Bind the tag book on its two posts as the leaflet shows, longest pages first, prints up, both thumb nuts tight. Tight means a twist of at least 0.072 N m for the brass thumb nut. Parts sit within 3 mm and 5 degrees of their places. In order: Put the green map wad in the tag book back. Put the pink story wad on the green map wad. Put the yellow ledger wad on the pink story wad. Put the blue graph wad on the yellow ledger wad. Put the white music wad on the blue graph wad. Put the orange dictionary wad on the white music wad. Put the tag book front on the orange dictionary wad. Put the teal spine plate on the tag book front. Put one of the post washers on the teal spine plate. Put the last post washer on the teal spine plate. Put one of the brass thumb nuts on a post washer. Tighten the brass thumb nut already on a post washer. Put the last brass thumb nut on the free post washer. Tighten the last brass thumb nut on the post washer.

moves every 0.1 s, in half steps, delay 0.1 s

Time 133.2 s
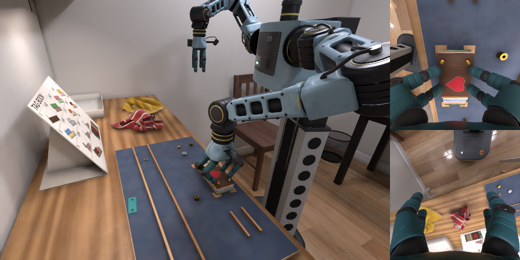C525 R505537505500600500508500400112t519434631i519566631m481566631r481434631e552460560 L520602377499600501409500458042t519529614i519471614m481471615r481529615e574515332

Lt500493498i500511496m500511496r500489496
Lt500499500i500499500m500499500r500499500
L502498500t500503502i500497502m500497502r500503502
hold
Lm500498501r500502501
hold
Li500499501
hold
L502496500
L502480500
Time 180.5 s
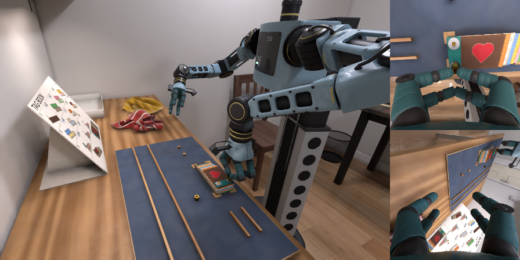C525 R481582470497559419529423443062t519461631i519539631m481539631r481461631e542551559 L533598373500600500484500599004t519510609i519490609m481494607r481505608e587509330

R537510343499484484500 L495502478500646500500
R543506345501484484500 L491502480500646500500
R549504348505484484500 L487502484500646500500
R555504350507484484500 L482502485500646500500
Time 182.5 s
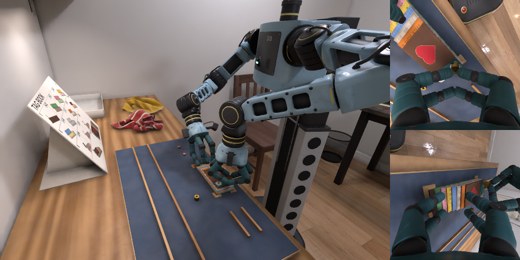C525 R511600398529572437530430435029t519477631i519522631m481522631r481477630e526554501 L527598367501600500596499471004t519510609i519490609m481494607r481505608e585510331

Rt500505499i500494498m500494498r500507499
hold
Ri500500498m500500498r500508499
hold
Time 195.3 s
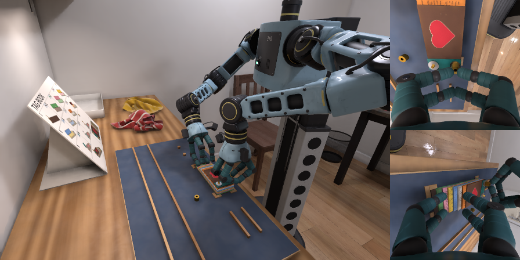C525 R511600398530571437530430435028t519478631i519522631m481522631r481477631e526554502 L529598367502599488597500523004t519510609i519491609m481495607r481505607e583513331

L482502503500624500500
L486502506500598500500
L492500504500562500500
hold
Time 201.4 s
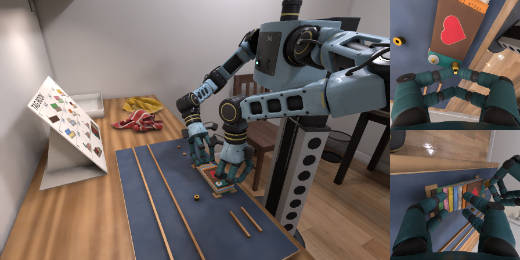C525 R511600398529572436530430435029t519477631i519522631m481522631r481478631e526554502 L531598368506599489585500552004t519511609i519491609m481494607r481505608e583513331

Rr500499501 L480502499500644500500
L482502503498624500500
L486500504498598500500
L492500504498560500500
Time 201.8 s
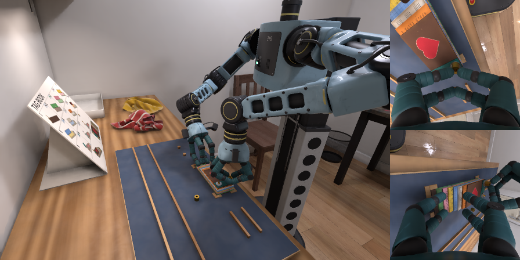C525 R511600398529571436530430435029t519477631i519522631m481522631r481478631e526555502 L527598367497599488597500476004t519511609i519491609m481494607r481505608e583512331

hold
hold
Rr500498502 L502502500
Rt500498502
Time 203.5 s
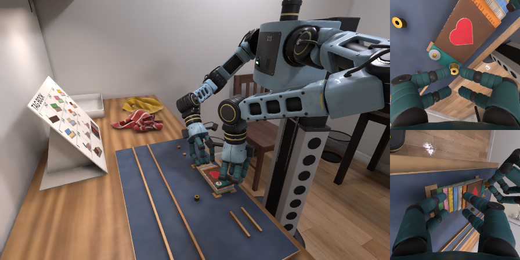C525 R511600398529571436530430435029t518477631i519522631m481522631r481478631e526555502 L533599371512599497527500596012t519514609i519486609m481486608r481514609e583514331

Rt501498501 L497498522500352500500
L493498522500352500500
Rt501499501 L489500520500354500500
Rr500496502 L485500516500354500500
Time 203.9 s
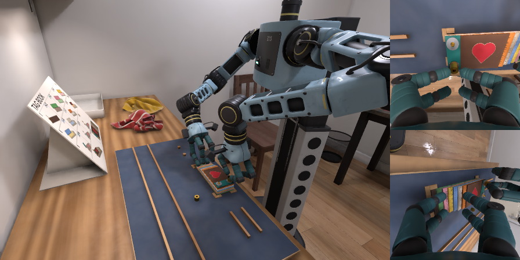C525 R511600398529571436530430435029t519477631i519522631m481522631r481478631e527555502 L532598375510599507444500583012t519514609i519486609m481486609r481514609e583512331

L482500511500352500500
Rt500498501 L480500507502352500500
L478500503502352500500
L478500497502352500500
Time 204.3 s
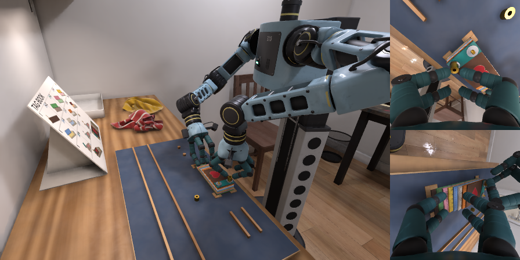C525 R511600398529571436530430435028t519477631i519522631m481522631r481478631e526555502 L529599377502599512401500511012t519514609i519486609m481486609r481514609e584510330

L480498491500352500500
L482498487500352500500
L484500485500354500500
L489500482500352500500
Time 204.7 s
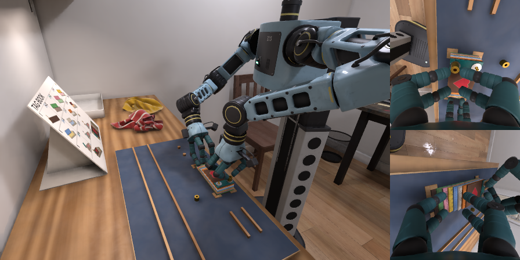C525 R511600398529571436530430435028t519477631i519522631m481522631r481478631e526555502 L525598375492599509427500431012t519514609i519486609m481486609r481514609e584509330

L493500480500352500500
Rt499499500 L497500478500352500500
Rr500495502 L501500478500366502500t500495500i500505500m500505500r500495500
L505500482500388502500
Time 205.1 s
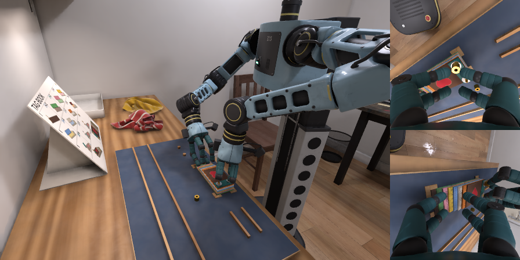C525 R511600398529571436530430435028t518477631i519522631m481522631r481478631e526555502 L523599372488599499505500400012t519514609i519486609m481486609r481514609e584510330

Rt500499500 Lt500495500i500505500r500495500
L502500500502492500500t500501500i500505500m500505500r500495500
L500502510500552500500t500502500i500501500m500505500r500495500
L499502516500600500500i500499500
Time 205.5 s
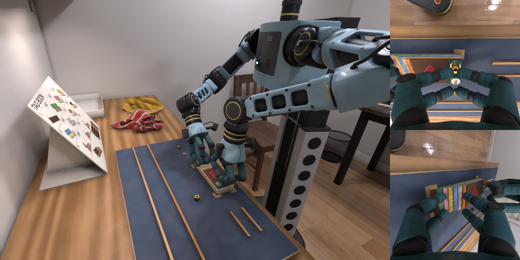C525 R511600398529571436530430435029t518477631i519522631m481522631r481478631e526555502 L523598370488599496536500407004t519511609i519491609m481492609r481508609e584510330

L501502520500630500500t500496498i500505497m500503497r500496497
L505500520500642500500t500492495i500510492m500508492r500492492
L509500520500646500500t500489493i500514488m500512488r500488488
L513500518502648502500m500511490
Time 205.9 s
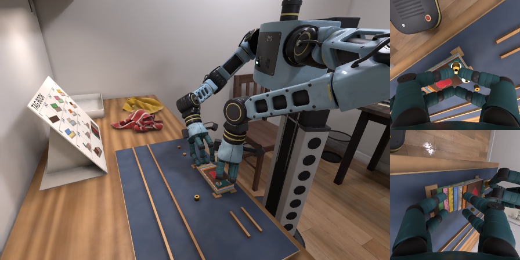C525 R511600398529571436530430435029t518477631i519522631m481522631r481478631e526555502 L524598374489599504464500407004t519511609i519491609m481494607r481505608e584509330

Rr500494502 L515500517502648502500r500489491
L520500513502648502500m500510492
L520502509500648500500
Rt501500501 L522502505500648500500
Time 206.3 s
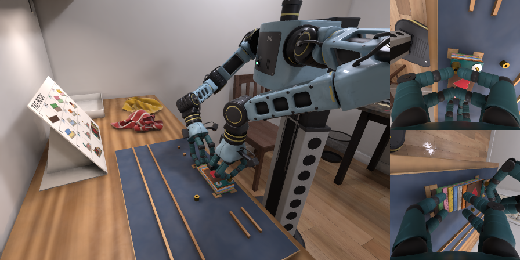C525 R511600398529571436530430435029t518477631i519522631m481522631r481478631e526555502 L527598376496599512406500467004t519511609i519491609m481495607r481505607e584509330

L522502499500648500500
L522502495502648500500
L518502491502648500500
L516502487502648500500
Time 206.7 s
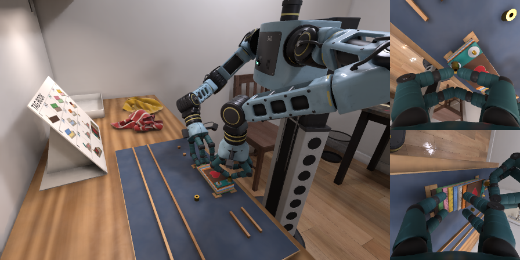C525 R511600398529571436530430435028t519477631i519522631m481522631r481478631e526554502 L531598376507599511413501550004t519510609i519491609m481495607r481505607e584511331

L513502484500650500500
L509502480500650500500
L505502480500650500500
L499502480500648500500
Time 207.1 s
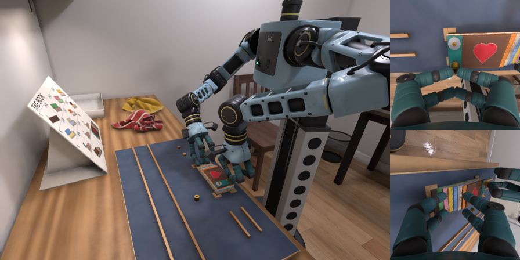C525 R511600398529571436530430435028t519477632i519522631m481522631r481478631e526554502 L533598372512599502483500598004t519510609i519490609m481495607r481505607e583514331

Rt499500500 L495502480500648500500
L489502482500648500500
L484502485500650500500
L482502489500650500500
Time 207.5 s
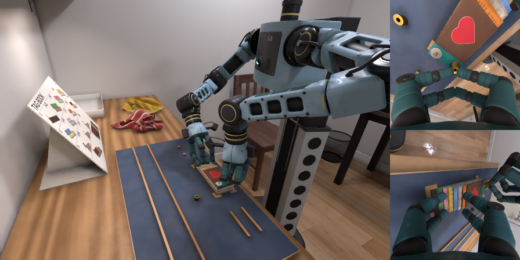C525 R511600398529572436530430435028t518477631i519522631m481522631r481478631e526554502 L532598368509599492564500577004t519510609i519490609m481495607r481505607e583514331

Rt500500499 L478502493500648500500
L478502497498648500500
L480500501498636500500
L482500505498612500500
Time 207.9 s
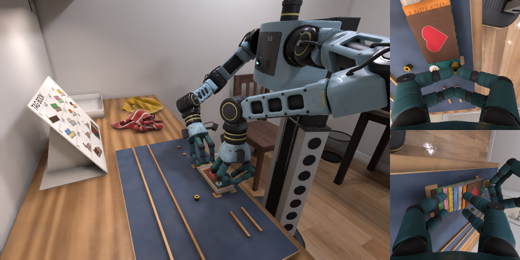C525 R511600398529571436530430435028t518477631i519522631m481522631r481478631e526555502 L528599367500599488600500501004t519510609i519490609m481495607r481505607e583513331

Rr500494501 L488502506500578500500
Rt500500501 L494502506500544500500
R506506496
Rr500494502
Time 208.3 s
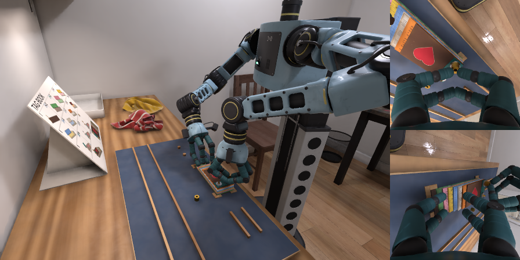C525 R511600398529571436530430435028t518477631i519522631m481522631r481477631e526555502 L526599367495599489591500459004t519510609i519491609m481495607r481505607e584512331

hold
Rt501500501
L502500502500494502500t500493495i500512491m500508494r500492494
L506500500500474502500t500498498i500504497m500503498r500497498
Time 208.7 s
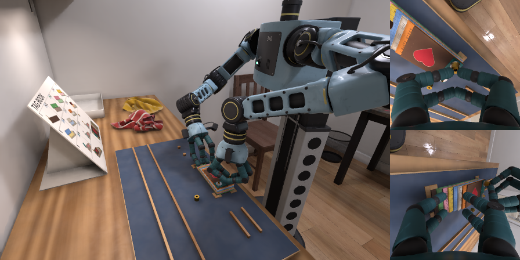C525 R511600398529571437530430435028t519478631i519522631m481522631r481477631e526554502 L526599367495599489591500458004t519510609i519491609m481495607r481505607e584512331

L510502500500448500500t500501500i500499500m500499500r500501500
L516502501500410500500t500503500i500496500m500497500r500503500
L520500501498380500500t500504500i500495500m500496499r500504499
L524500503498360500500t500504500
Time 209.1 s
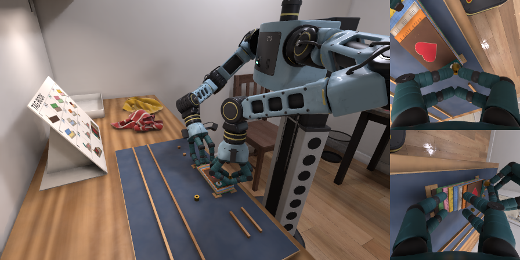C525 R511600398530571436530430435028t519478631i519522631m481522631r481477631e526554502 L528599367500599488600500500009t519513609i519488609m481492607r481508607e583513331

Rt500499500 L524500507500354500500t500501500m500496500r500505500
L522500511500352500500m500496501r500505501
L518500515500352498500m500496502r500504502
L513500518500352498500
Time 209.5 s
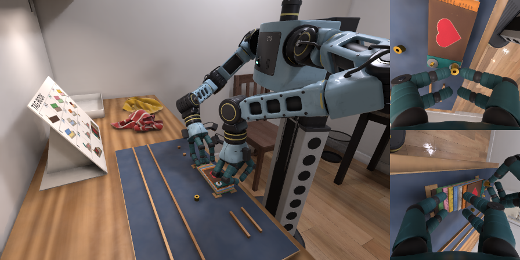C525 R511600398529571436530430435028t519477631i519522631m481522631r481477631e526554502 L532599369509599492565500576012t519514609i519486609m481487607r481513608e583515331

L511500520500352500500
Rr500495502 L507500522500352500500m500499501
L501498522500352500500
L495498522500352500500
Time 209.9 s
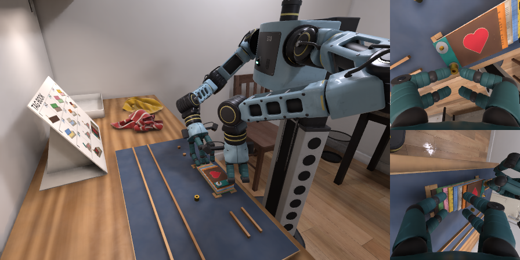C525 R511600398529571436530430435028t519477631i519522631m481522631r481477631e527555502 L533599373512599502483500599012t519514609i519486609m481486609r481514609e583514331

Rt499499501 L489498520500350500500
L487500518500350500500
L484500513500352500500
L482500509502352500500
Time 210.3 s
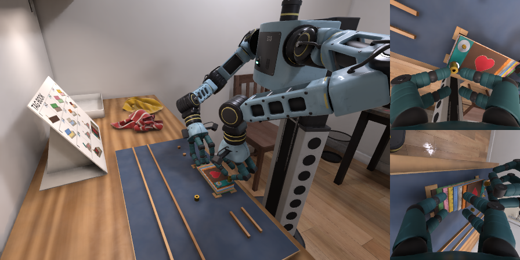C525 R511600398529571436530430435028t518478631i519522631m481522631r481477631e526555502 L531599376506599510414500550012t519514609i519486609m481486609r481514609e584512331

L480500505502352500500
Rt500499500 L478500499502352500500
L478498493502352500500
L480498489500352500500
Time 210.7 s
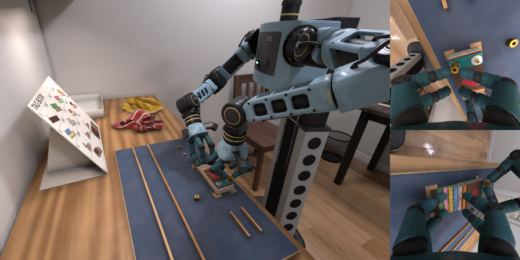C525 R511600398529571436530430435028t518477631i519522631m481522631r481477631e526555502 L526599376496599512406500466012t519514609i519486609m481486609r481514609e584509330

Rt501499501 L484500487500352500500
L489500482500350500500
L491500480502350500500
L495500478500352500500
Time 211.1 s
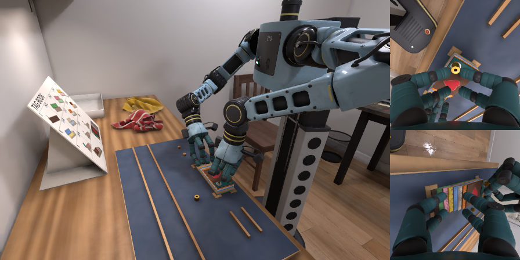C525 R511600398529571436530430435028t519478631i519522631m481522631r481477631e526555502 L524599374488599504466500406012t519514609i519486609m481486609r481514609e584509330

Rt500499500 L499500478500356500500t500495500i500505500m500505500r500495500
L503500480500376500500
L504498486500406502500t500495500i500505500m500505500r500495500
L504500496500464500500t500501500i500505500m500505500r500495500
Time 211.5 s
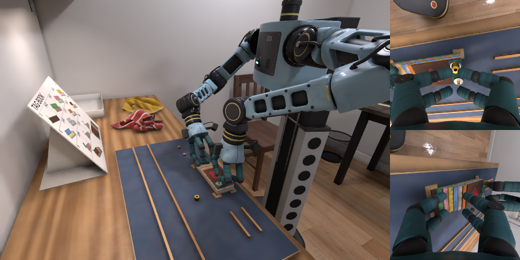C525 R511600398529571436530430435028t519477631i519522631m481522631r481477631e526554502 L523599370488599495538500408004t519511609i519490609m481490609r481510609e584510330

L502500506500522500500i500499500m500505500r500495500
L500502514500578500500t500500499i500500499m500503500r500498500
L501502518500616500500t500495497i500505496m500504496r500496496
L503500520500638502500t500492495i500511492m500509492r500491492
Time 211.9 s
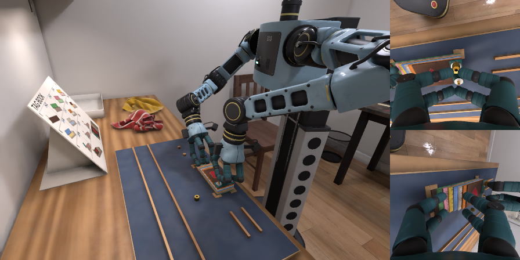C525 R511600398529571436530430435028t519477631i519522631m481522631r481477631e526555502 L523599371488599499509500400004t519511608i519491608m481493609r481506609e584510330

L505500522500646502500t500490493i500514489m500512488r500488488
L509500520500648502500m500511490r500489490
L513500518500648500500r500490491
L518500515500648500500r500490492
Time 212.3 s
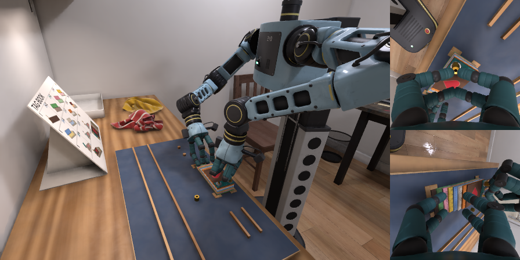C525 R511600398529571436530430435028t519477631i519522631m481522631r481477631e526555502 L525599375491599508430500428004t519511608i519491608m481495607r481505607e584509330

Rr500495501 L520500513502648500500
L522500507502650500500
L522500503502650500500
L522500497500650500500
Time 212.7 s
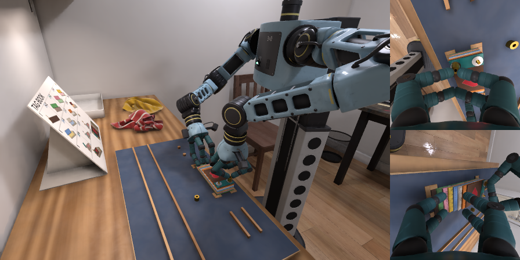C525 R511600398529571436530430435028t519477631i519522631m481522631r481477631e526555502 L529599376501599513400500507004t519510608i519491609m481495607r481505607e584510330

L520500493500650502500
L518500489500650502500
Rt500499501 L517500485500650500500
L511500482500650500500
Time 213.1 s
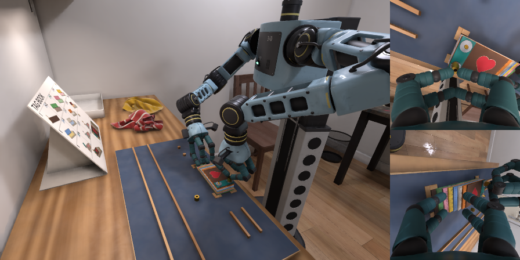C525 R511600398529571436530430435028t519477631i519522631m481522631r481477631e526554502 L532599374510599507441500581004t519510608i519491609m481495607r481505607e584512331

L507500480500650500500
L501502478500650500500
L497502480500650500500
L491502480500650500500
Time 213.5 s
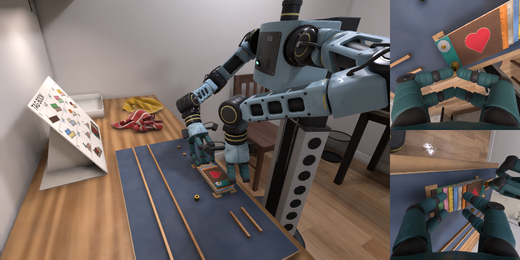C525 R511600398529571436530430435028t519477631i519522631m481522631r481477631e526554502 L533599370512599497524500597004t519510608i519490609m481495607r481505607e583514331

L487502484500650500500
L484502487498650500500t500494497i500515488m500511491r500489491
Rr500496502 L484498493498650500500
Rt499499501 L484498497498650500500m500512491
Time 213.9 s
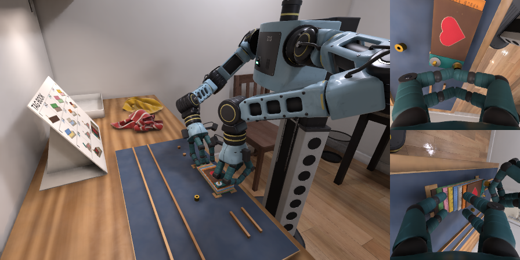C525 R511600398530571437530430435028t519478631i519522631m481522631r481477631e526554502 L530599367505599489590500544000t519504604i519493608m481495607r481505607e583514331

L484500501498646500500r500488491
L486500504500626500500i500514489
L492500504500598500500t500496498
L498500502500560500500t500497498i500513489m500511491r500489491
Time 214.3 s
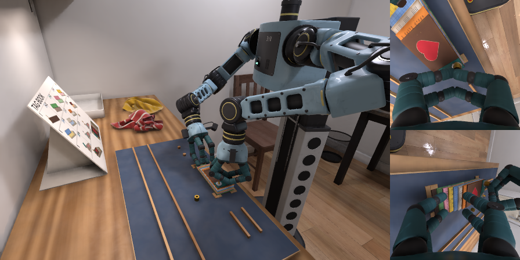C525 R511600398530571436530430435028t518478631i519522631m481522631r481478631e526555502 L526599367496599488596500471000t519504605i519494609m481495607r481505607e583513331

L502500502t500499500i500509493m500507494r500493495
Lt500502502i500504497m500502498r500498498
Rt500498500r500495501 Lt500504503i500501499m500499500r500501500
Lm500499500r500501500
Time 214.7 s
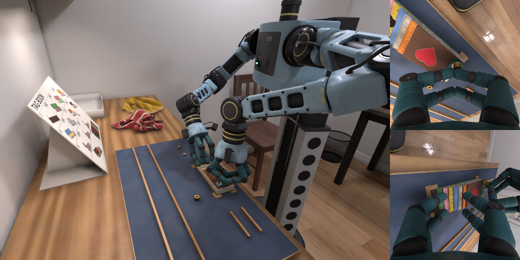C525 R511600398530571436530430435028t518478631i519522631m481522631r481478631e526555502 L526599368495599489591500459000t519506606i519493609m481494608r481506608e584512331

R502500500500500500500 L502500500
hold
R502500500
Rt501499500
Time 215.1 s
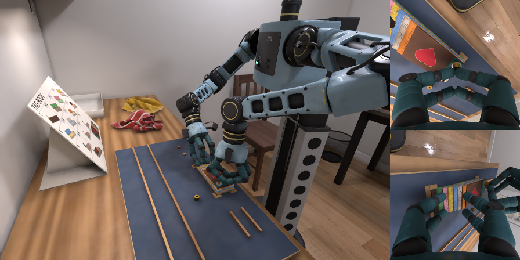C525 R511600398529572437530430435029t518477631i519522631m481522631r481476631e526554502 L526599368495599489591500459000t519507607i519492609m481493608r481507608e584513331

Lm500501499
Li500503498m500502499r500499499
Rt500500501 Lt500501501i500501499m500501500r500500499
R502504500r500497501 Lt500504502i500497500m500496501r500504501
Rt500501500 L504500498500484500500t500507502i500494500m500492501r500508501
R504506498 L508500498500458500500t500507502i500493500
Rr500497501 L514500498500422500500t500507502
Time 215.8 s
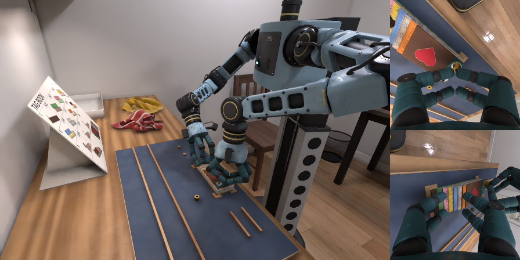C525 R511600398529572437530430435028t519477631i519522631m481522631r481477631e526554502 L526598367496599489593500463006t519511608i519489609m481488609r481512609e583513331

L520500499500388500500
Rt499500500 L524500503500366500500t500501500i500499500
L524500507500356500500
L522500511500354500500t500499500
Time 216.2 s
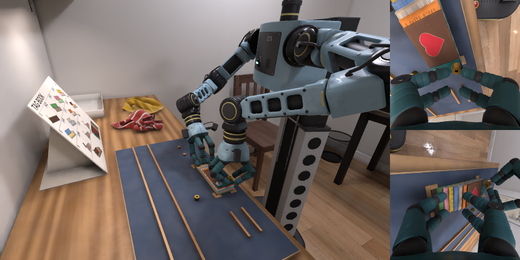C525 R511600398529572437530430435028t519478631i519522631m481522631r481478631e526554502 L529599367503599489596500527014t519516609i519485609m481485609r481515609e583514331

L520500515498352500500
L517500519498352498500
L513500520500352500500
Rt500499501 L507500522500352500500
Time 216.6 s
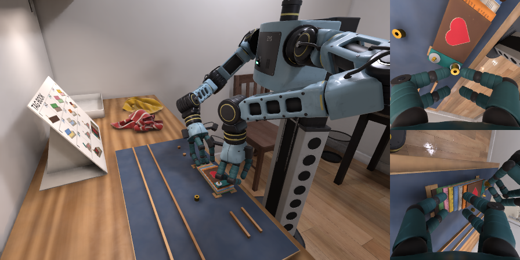C525 R511600398529572437530430435028t518478631i519522631m481522631r481478631e526554502 L532599370511599494542500591014t519515609i519485609m481485609r481515609e583515331

L501500522500352500500
L497500522500352500500
Rr500496501 L493500522500352500500
Rt500499500 L487500520500352500500
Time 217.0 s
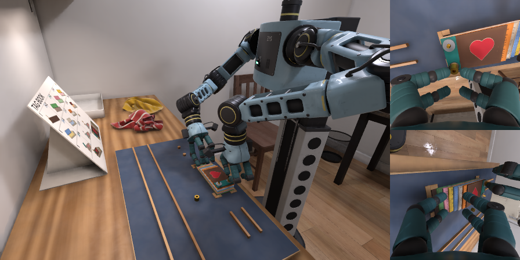C525 R511600398529572437530430435028t518478631i519522631m481522631r481478631e526554502 L532599374511599505458501591014t519515609i519485609m481485609r481515609e583513331

L485498516502352500500
L484498509502368500500
L488500506502394500500
L492500504500430500500
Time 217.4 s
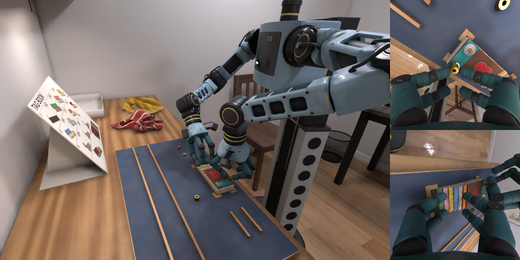C525 R511600398529572437530430435028t518478631i519522631m481522631r481478631e526554502 L530599376504599512405500530014t519515609i519485609m481485609r481515609e584511330

L496500502500462500500
hold
Rt500499501
hold
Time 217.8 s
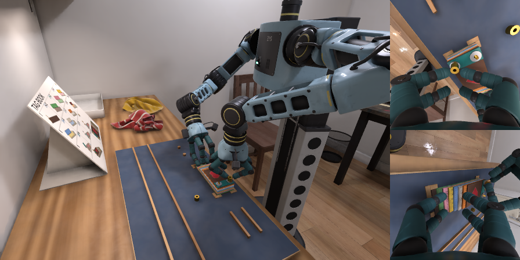C525 R511600398529572437530430435028t518478631i519522631m481522631r481478631e526554502 L529599377501599512400500507014t519515609i519485609m481485609r481515609e584510330

hold
Lt500497500i500502500m500502500r500498500
Rt500498500r500495501 Lt500495500i500505500m500505500r500495500
Lt500495500i500505500
Lt500495500i500505500m500505500r500495500
Lt500500499i500499500m500505500r500495500
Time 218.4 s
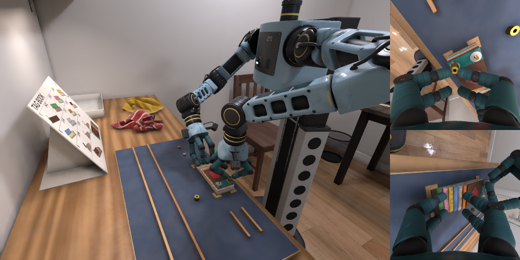C525 R511600398529572437530430435028t518477631i519522631m481522631r481477631e526554502 L529599377501599512400500507006t519511610i519488610m481489609r481511609e584510330

Lt500501499m500505500r500495500
Lm500505500r500495500
Lt500496498i500506497m500503497r500497497
Li500506497r500498497
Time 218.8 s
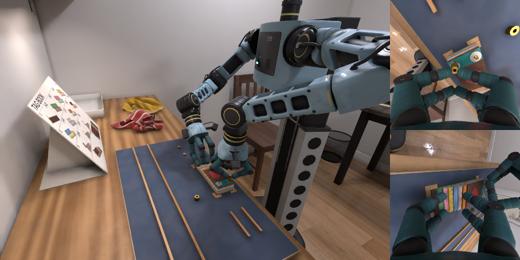C525 R511600398529572437530430435028t519477631i519522631m481522631r481477631e526554502 L529599377501599512400500507004t519510608i519489609m481494608r481506608e584510330

Rt501499501r500496502
hold
L504502500500512500500t500496498i500506497m500503498r500497498
L506502500500528500500m500504497
Rr500496501 L510502498500550500500i500507496r500496497
Rt500498501 L512502496500572500500
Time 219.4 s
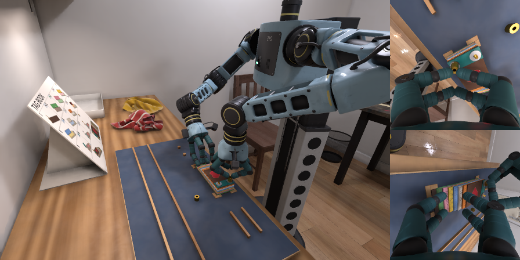C525 R511600398529572437530430435028t519478631i519522631m481522631r481478631e526554502 L529599377502599512401500517004t519509608i519489609m481494608r481506608e584511330

L514502494500586500500t500495497i500508495m500505496r500495496
L514502492500592500500
Rt499498500 L512502492502584500500t500494496i500509494m500506496r500494496
L510502494502570500500
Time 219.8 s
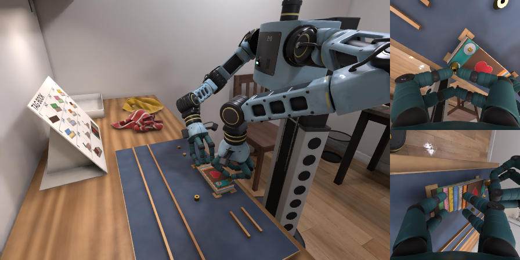C525 R511600398529572437530430435028t519478631i519522631m481522631r481478631e526554502 L531599376507599509420500560004t519509609i519489609m481494607r481506607e584512331

L508502496500546500500t500493495i500510493m500507495r500493495
L504502498500526500500
Li500512492m500508494r500492494
hold
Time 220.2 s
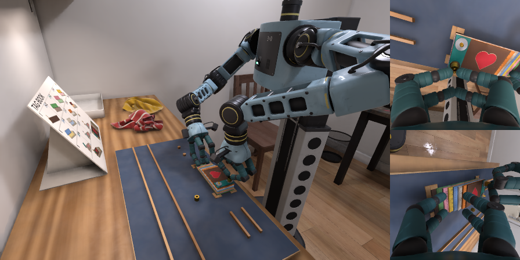C525 R511600398529572437530430435028t518477631i519522631m481522631r481477631e526554502 L532599375509599507438500579004t519509609i519489609m481494607r481505607e584512331

Lt500492494i500513491m500509493r500491493
hold
Lt500494496i500509494m500506495r500494495
Lt500499499i500502499m500501499r500499499
Rt500499501 L500500500t500502500i500498500m500498500r500502500
Lt500504500i500496500m500496500r500504500
